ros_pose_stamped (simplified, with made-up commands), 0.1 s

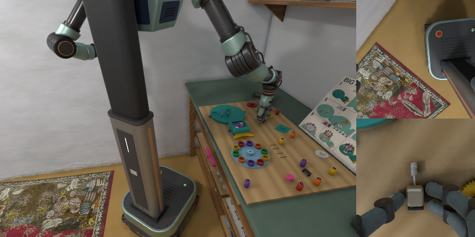R 335 -501 32, 0 0 -100, 98 -19 0, 25, tips 0 -22 146, 12 20 147, -12 21 147. L 159 281 111, 0 0 -100, -17 -99 0, 126, tips 0 75 145, 12 -74 147, -12 -74 147. Base. Camera -622 -605 608, 70 47 -54, 53 -84 -4
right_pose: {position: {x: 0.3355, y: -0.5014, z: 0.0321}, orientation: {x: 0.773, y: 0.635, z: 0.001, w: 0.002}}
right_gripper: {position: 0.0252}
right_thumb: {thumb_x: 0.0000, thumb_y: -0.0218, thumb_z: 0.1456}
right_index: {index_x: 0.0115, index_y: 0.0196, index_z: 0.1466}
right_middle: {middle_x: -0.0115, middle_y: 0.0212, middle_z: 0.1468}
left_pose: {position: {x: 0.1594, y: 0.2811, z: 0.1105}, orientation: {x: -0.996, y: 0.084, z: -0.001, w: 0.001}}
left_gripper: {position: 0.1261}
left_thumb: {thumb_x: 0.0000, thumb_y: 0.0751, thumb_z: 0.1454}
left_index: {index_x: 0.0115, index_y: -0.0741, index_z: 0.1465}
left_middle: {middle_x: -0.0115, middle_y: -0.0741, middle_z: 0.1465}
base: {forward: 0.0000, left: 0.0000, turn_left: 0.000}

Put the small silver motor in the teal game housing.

right_pose: {position: {x: 0.3357, y: -0.5018, z: 0.0304}, orientation: {x: 0.773, y: 0.635, z: 0.000, w: 0.003}}
right_gripper: {position: 0.0171}
right_thumb: {thumb_x: 0.0000, thumb_y: -0.0169, thumb_z: 0.1456}
right_index: {index_x: 0.0115, index_y: 0.0154, index_z: 0.1464}
right_middle: {middle_x: -0.0115, middle_y: 0.0158, middle_z: 0.1468}
left_pose: {position: {x: 0.1591, y: 0.2810, z: 0.1105}, orientation: {x: -0.996, y: 0.084, z: -0.002, w: 0.001}}
base: {forward: -0.0003, left: 0.0001, turn_left: 0.000}
